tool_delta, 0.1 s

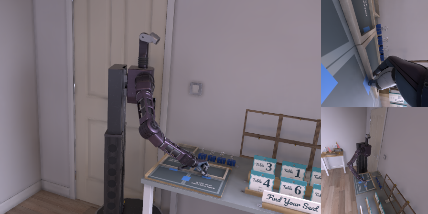R 319 814 1572, 63 76 -16, 40 -14 91, 0, tips 11 30 105, 13 48 106, 5 38 53, -9 36 47, -18 35 43. Base. Camera 838, 2 26 97, 100 -6 0

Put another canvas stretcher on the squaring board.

R502501501500501500499t500499500i500501500m500500501r500500500l500500500 B500500500
